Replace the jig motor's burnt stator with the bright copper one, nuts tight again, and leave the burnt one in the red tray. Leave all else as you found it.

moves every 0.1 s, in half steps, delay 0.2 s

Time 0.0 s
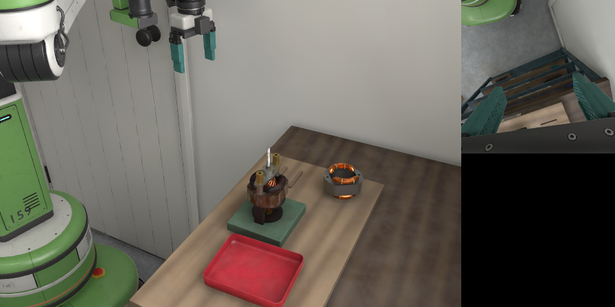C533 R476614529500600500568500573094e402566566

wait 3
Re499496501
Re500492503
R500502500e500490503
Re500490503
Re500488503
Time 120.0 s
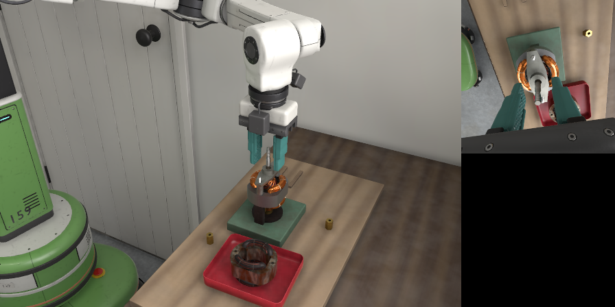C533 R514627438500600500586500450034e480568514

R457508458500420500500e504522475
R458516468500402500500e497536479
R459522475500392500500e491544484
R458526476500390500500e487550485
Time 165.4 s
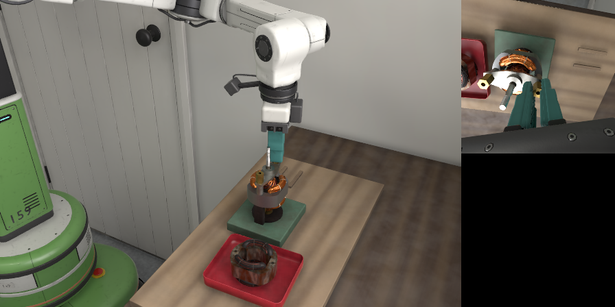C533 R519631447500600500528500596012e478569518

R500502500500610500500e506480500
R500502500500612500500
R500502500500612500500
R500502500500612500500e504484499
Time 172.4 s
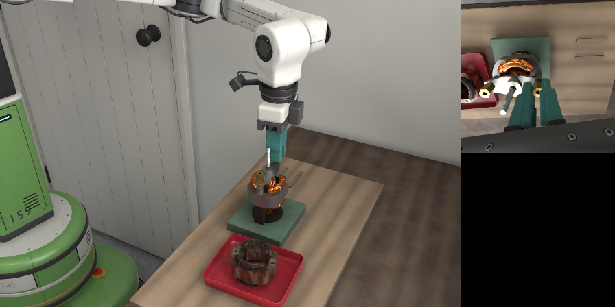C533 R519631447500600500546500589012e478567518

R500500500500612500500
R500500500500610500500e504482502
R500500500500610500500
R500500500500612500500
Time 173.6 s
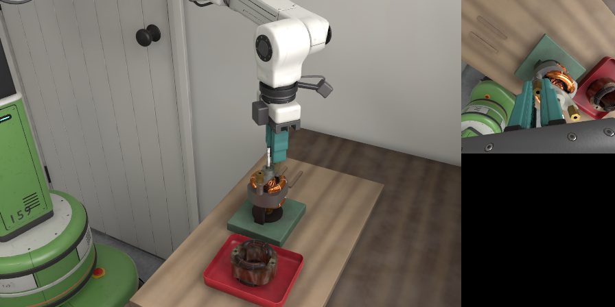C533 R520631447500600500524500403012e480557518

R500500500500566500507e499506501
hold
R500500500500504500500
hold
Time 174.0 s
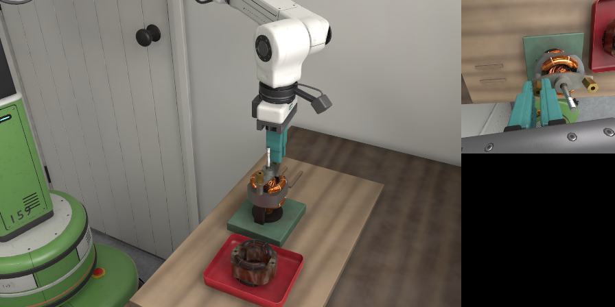C533 R520631447500600500457500410012e481557518

hold
hold
hold
hold
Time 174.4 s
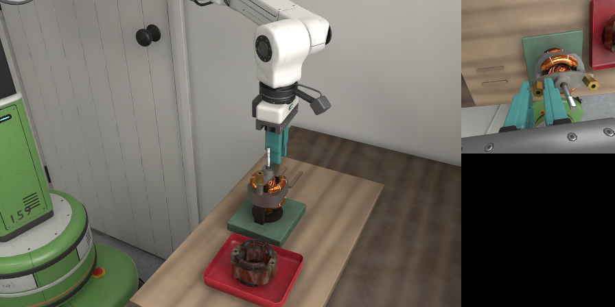C533 R520631447500600500456500410019e480557518

R500498500500456500500
R500498500500410500500
R500500500499390499500e496512504
R499500501500390500500
R497500500500388500500
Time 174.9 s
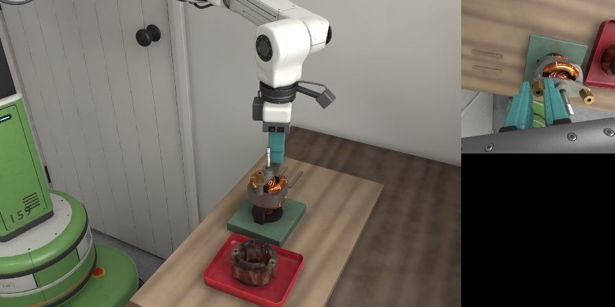C533 R520631447500600500495500400019e480559518

R499498499500388500500e497512500
R500498500500390500500
R500500500500390500500
R500500500500388500500e496514501
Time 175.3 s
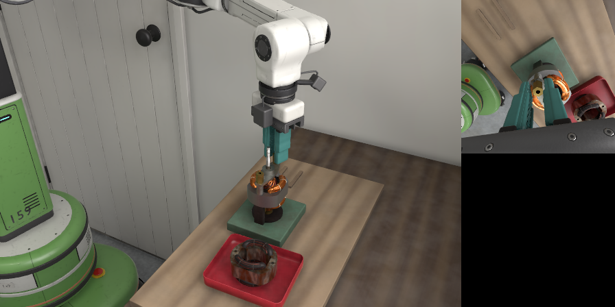C533 R519630447500600500569500427019e479562519

R500498500500388500500
R500500500500388500500
R499500499500390500500e497516497
R500498500500390500500
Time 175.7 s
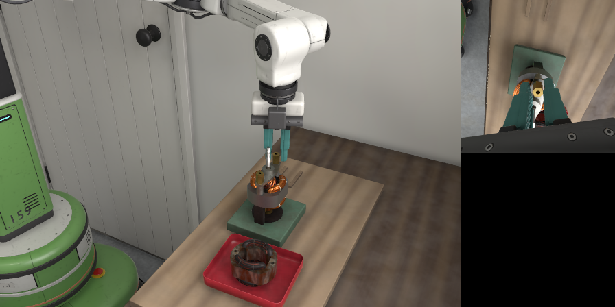C533 R520631447500600500600500509019e478566519

R500498500500390500500
R499500499500388500500e496518496
R497500500501388501500
R500498500500388500500
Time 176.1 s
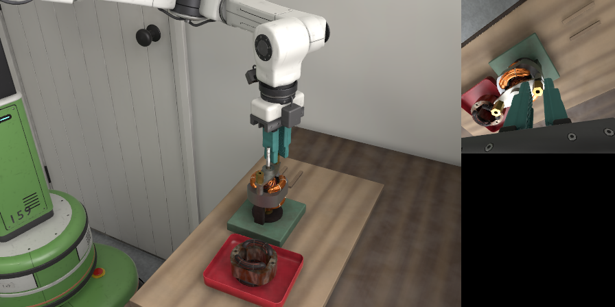C533 R519631447500600500562500578019e477570518

R500500500500390500500e493522498
R500500500500390500500
R500500500500388500500e493522495
R500500500500388500500
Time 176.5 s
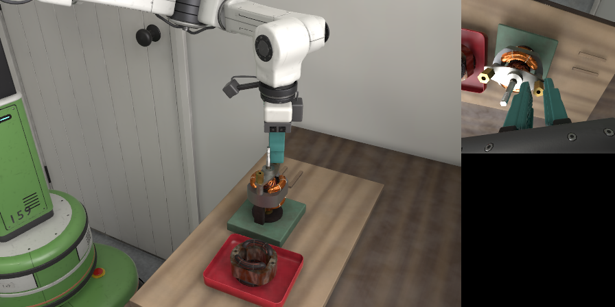C533 R519631447500600500497500600019e476573518

R499498501500390500500e492524494
R499498499500390500500
R500498500500388500500e491528492
R500500500500388500500
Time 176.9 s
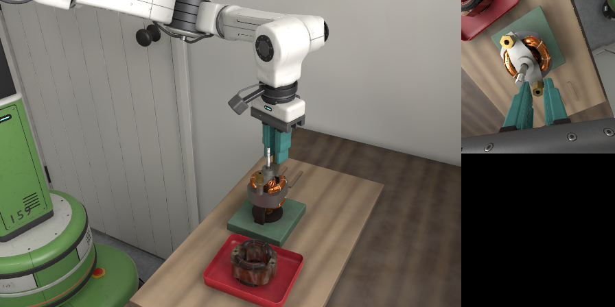C533 R519630447500600500426500567019e475578516

R500500500500396500500e491524492
R499500499500434500500
hold
R500500500500496500500
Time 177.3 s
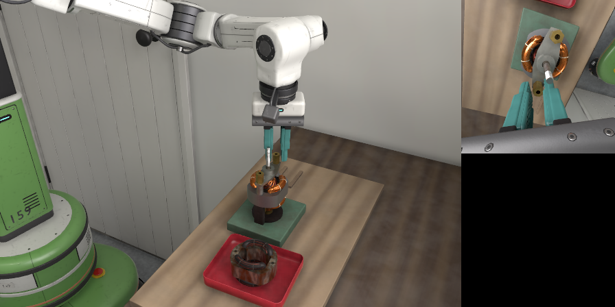C533 R519630447500600500400500495019e472585514

R500500500500500500481
hold
hold
hold
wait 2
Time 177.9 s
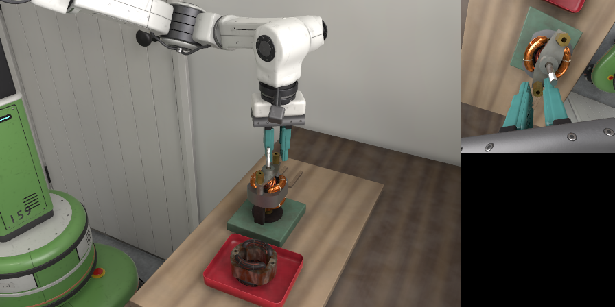C533 R519631447500600500400500493014e472585514

R499498501500508500500
R499498501500544500500
R499498501500584500500e509476510
R500498500500608500500
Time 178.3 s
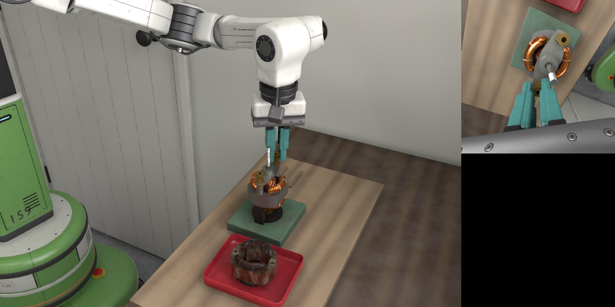C533 R519631447500600500400500495012e472585514

R500498500500612500500
R500498500499612499500e509468510
R500498500499612499500
R500498500500612500500
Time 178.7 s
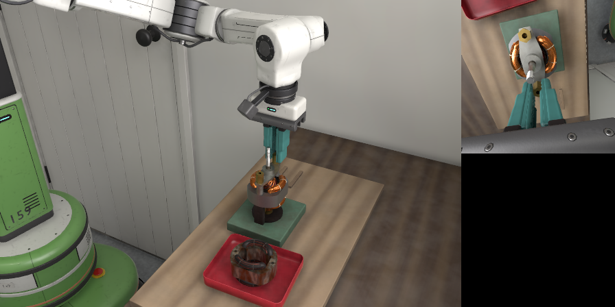C533 R519631447499600500420500560012e474580516

R500498500501610499500e508472506
R500498500500610500500
R500498500500612500500
R500498500499612499500e507474505
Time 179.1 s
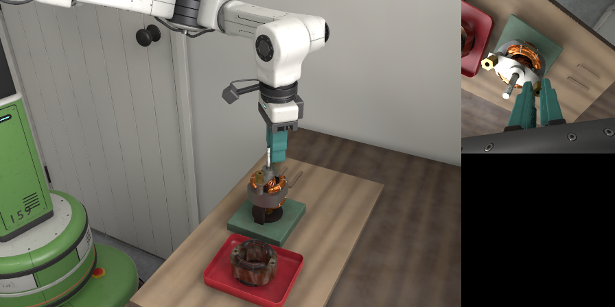C533 R519631447500600500498500600012e476573518

R500498500499612499500
R500498500500610500500
R500498500500610500500e507476502
R500498500499612499500
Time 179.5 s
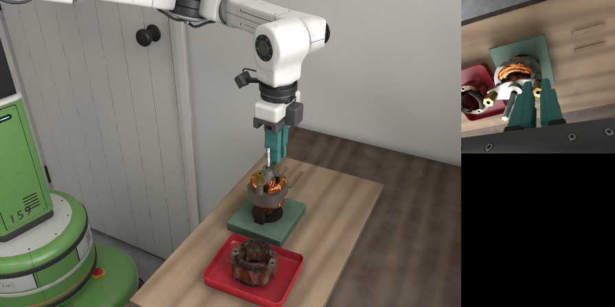C533 R519631447500600500571501571012e477568518

R500498500499612499500
R499498499500610500500
R499498499500610500500e506480500
R499498499500612500500
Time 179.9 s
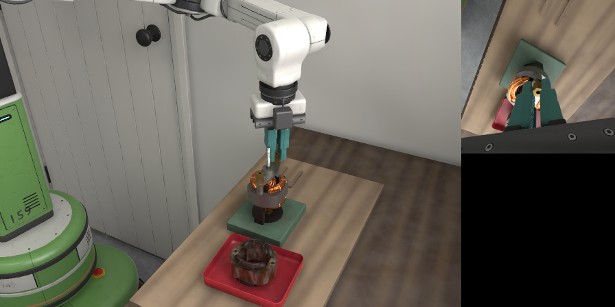C533 R519631447500600500600500498012e478565519

R499498499500612500500
R499498499499612499500e504482499
R499498499499612499500
R499498499500612500500
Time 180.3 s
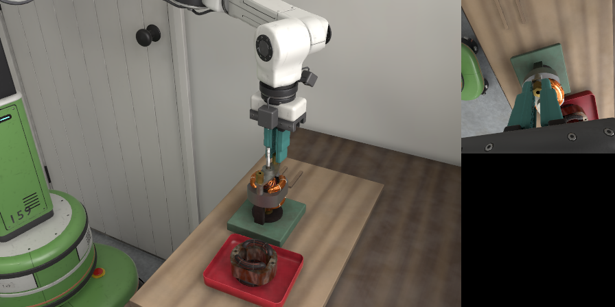C533 R520631447500600500568500427012e479561519

R499498499500610500500e503486500
R497498500500610500500
R497498500500604500510
R497498500500568500507
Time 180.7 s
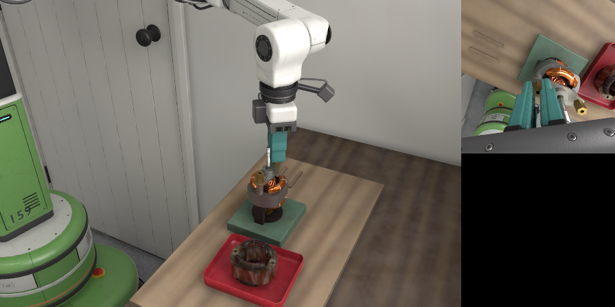C533 R520631447500600500494500400012e480558518

hold
hold
R501500501
hold
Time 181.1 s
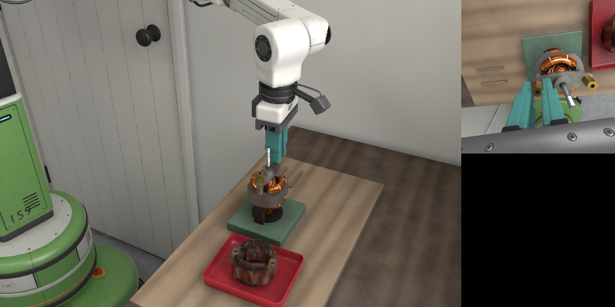C533 R519631447500600500455500411019e480558518

hold
hold
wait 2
R500498500500456500500e501498499
R500498500500412500500
